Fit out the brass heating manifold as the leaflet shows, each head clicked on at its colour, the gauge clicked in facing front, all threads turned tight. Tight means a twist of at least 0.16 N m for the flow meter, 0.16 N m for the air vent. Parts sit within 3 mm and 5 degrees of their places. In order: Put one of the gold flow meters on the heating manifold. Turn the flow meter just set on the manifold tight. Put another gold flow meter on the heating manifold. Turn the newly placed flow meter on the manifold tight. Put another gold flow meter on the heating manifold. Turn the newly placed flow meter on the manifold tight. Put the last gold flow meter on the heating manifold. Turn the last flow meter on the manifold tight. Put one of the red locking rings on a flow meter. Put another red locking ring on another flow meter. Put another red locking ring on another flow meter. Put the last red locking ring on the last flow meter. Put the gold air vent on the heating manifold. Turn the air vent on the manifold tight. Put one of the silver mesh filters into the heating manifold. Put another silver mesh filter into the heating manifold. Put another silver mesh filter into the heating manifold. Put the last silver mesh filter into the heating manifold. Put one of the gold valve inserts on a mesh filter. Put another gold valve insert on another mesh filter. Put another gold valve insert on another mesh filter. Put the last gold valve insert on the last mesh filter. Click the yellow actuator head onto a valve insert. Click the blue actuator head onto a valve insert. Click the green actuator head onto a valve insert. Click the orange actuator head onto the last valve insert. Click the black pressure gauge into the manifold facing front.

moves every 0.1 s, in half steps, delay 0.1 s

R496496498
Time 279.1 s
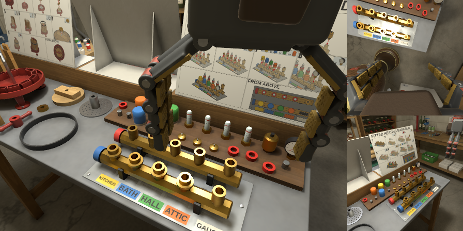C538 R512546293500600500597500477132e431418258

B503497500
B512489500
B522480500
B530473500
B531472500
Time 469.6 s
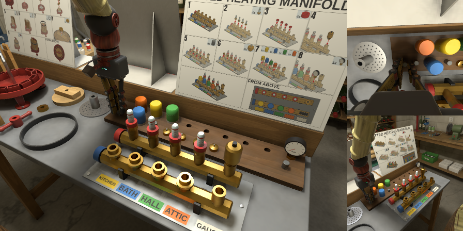C538 R452608403500600500588500452013e435458336

hold
R500474496
R502450492
R505422476
R506414452
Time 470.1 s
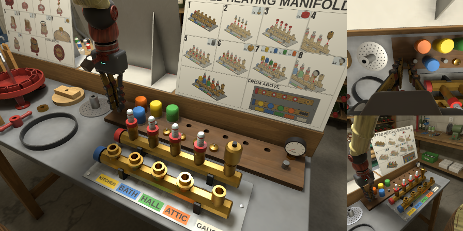C538 R452600401500600500588500453013e434452331

R510418429
R513434410
R516456399
R517472393
R516486390
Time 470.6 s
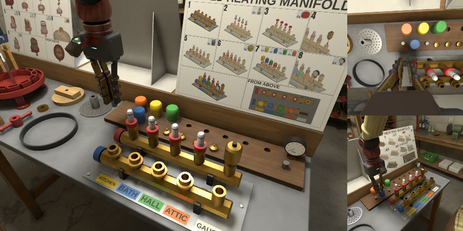C538 R455585379500600501588501453013e433436313

R516492390
R515502387
R516510390
R514514407
R510516429
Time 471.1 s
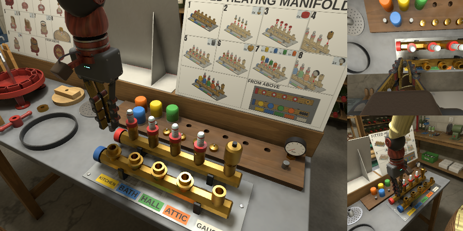C538 R459586353499600501588501453013e434430299

R505514458
R502512479
R500506496
hold
hold
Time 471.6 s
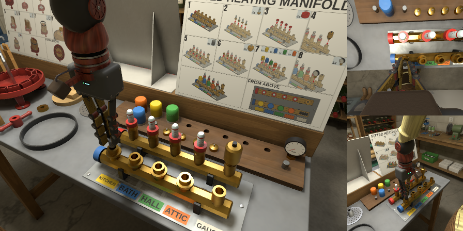C538 R460590347500600500588500452013e435430298

hold
hold
hold
R501500498
R501504498
R501506498
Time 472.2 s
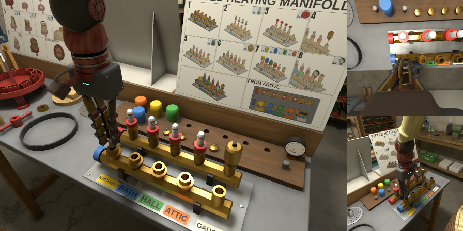C538 R460590347500600500588500452013e435431298

R498508499
R499508497
R499498497
hold
hold
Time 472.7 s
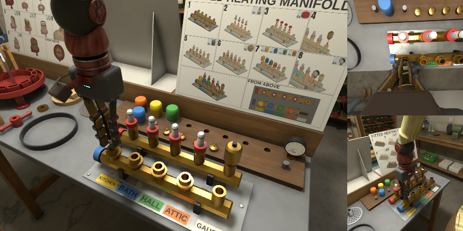C538 R460591347500600500588500452013e436431299

hold
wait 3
R499496497
R499494497
hold
hold
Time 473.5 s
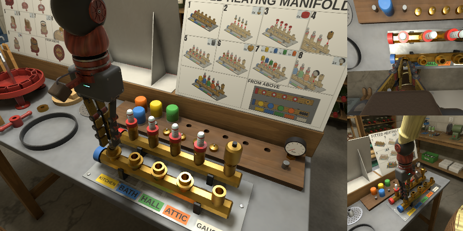C538 R460591347500600500588500452013e435431299

R499500497
R499504497
R499508497
R500508500501500498500
R501510498
R501508498500500500512
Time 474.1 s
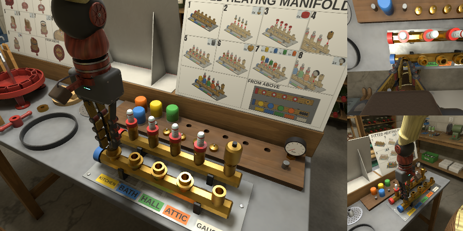C538 R460593347500600500588500453013e436432300

R501504498
hold
hold
hold
hold
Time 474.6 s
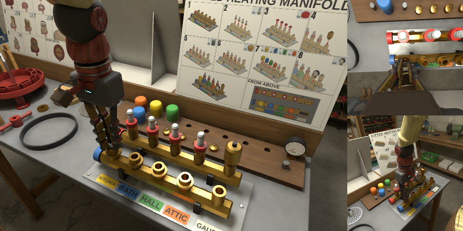C538 R460594347500600500588500452019e436433301

hold
hold
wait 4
R497472501
R498446508501502498500
R498422530501514498500
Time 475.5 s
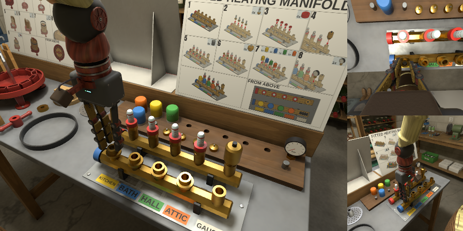C538 R460591348500600500588500452025e434430298

R499418553500526500500
R501432585499540502500
R503460604499550502500
R502488614500554500500
R502508614500556500500
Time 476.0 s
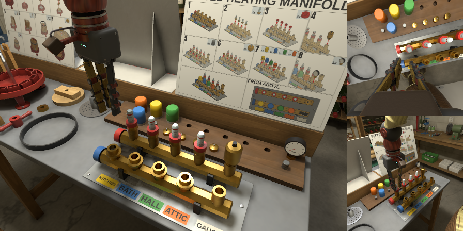C538 R460576363500600500573500431025e432428300

R501528607502554501500
R502544601502552501500
R501562589503548499500
R501574576503542499500
R501578552504530500500
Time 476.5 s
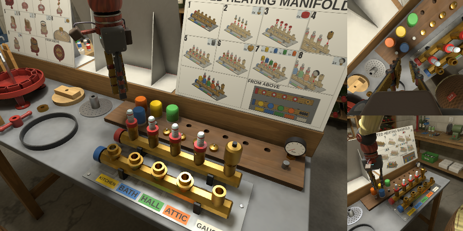C538 R460587393500600498531498405025e436445324

R501570530504516500500
R500548509504506500500
R500526500
R501508498
hold
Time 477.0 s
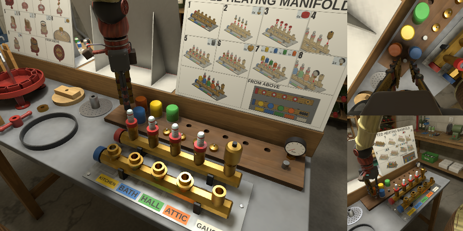C538 R460601399500600500520500402025e438453331

hold
hold
R501518498
R500536496500500500475
R500540496
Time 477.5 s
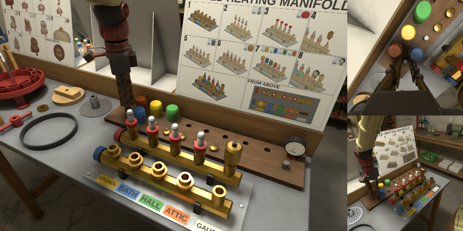C538 R460605399500600500520500402025e438455333

R500524500
R501510498
hold
hold
hold
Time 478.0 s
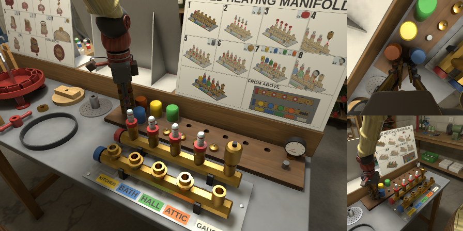C538 R460609399500600500520500402014e439457334

hold
hold
hold
R500474496
R499448493
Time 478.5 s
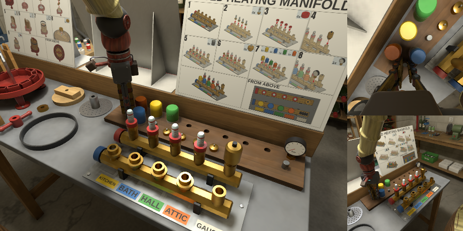C538 R460608399500600500520500402013e439457333

R503418486500498500500
R505406471500494500500
R509400458500486500500
R513406442497478501500
R517418428497472501500
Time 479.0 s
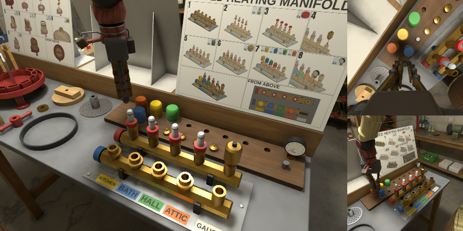C538 R462585391500600501529501404013e436441319

R521432417497466501500
R522446406497462501500
R522458400498460499500
R525474394498458499500
R526488392498454499500
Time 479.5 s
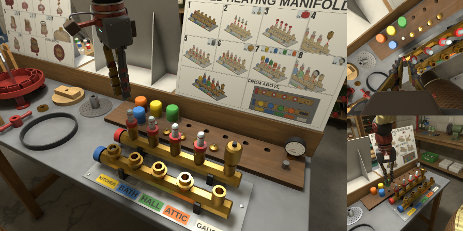C538 R467573368500600502558501419013e435428300

R525506394496454500500
R524522396496454498500
R522542404498458499500
R519556416498462499500
R511562441498474499500
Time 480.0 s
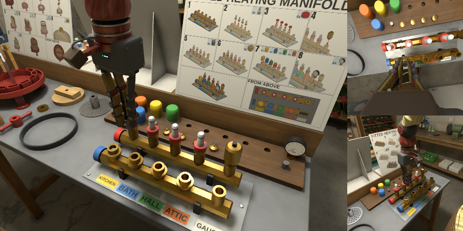C538 R473580344499600501584501446013e437426291

R507558468498486499500
R503540486
R501522494
R499506497
R497502496
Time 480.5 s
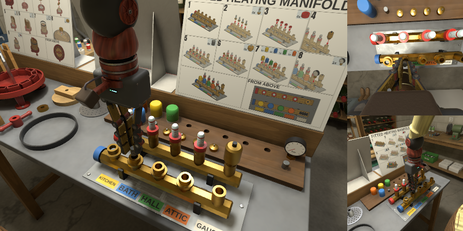C538 R474590339500600500588500452013e441430294

hold
hold
hold
hold
R500502500
R498506499
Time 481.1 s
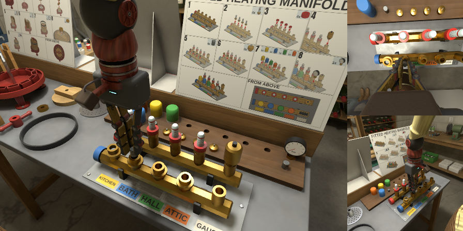C538 R474590339500600500587500452013e442431294

R499508497
R499508497
R499506497
R499506497
R498506499501498498500
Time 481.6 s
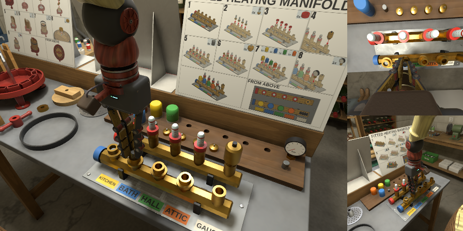C538 R474593339500600500587500452013e443432296

R498506499501498498512
R498500499500500500500
hold
R501496498
hold
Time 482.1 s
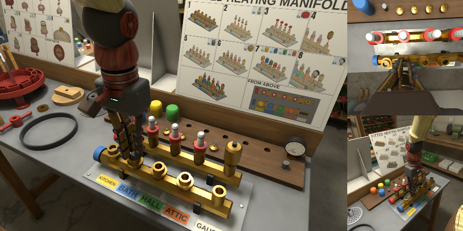C538 R474594339500600500588500452019e443433297

hold
hold
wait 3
R499474502
R500448509
R505424531
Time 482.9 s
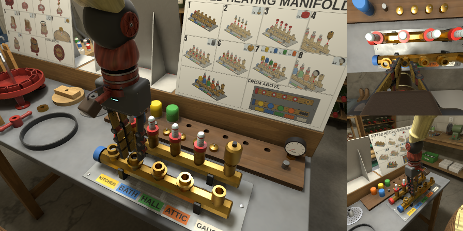C538 R474593340500600500588500452025e443432296

R507420555
R515430583
R518450600
R521478608
R521498608
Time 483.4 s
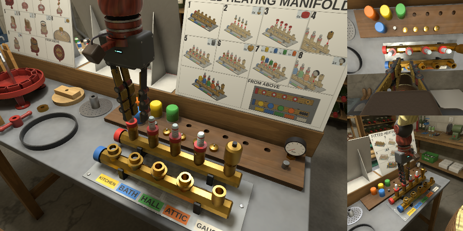C538 R477576356500600500588500452025e439428296

R519524603
R516544595
R514570576
R510586556
R507586532
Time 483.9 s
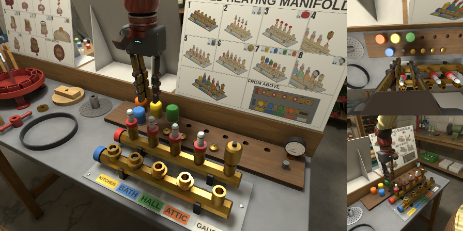C538 R482584381500600499588500452025e446440315

R502574514
R499548502
R498526495
R499508497
hold
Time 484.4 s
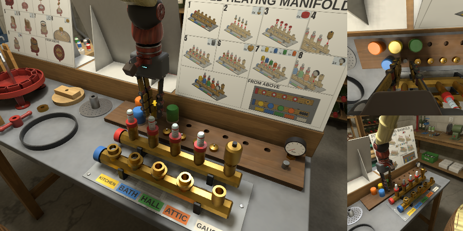C538 R482601386500600500588500452025e450451324

hold
hold
R499516497
R499534497500500500475
R500538496
